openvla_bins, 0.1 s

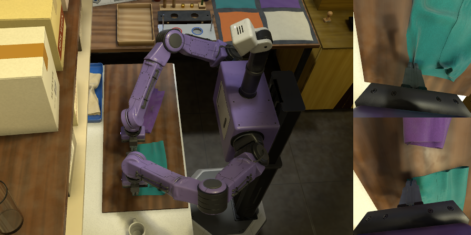R -181 124 1784, -6 59 80, 100 -3 9, 3. L -163 289 1666, -6 59 81, 99 -3 10, 3. Base. Camera 1540, 6 -59 -81

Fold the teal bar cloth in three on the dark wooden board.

129 127 126 128 127 129 10 129 127 127 128 127 129 10 128 128 128
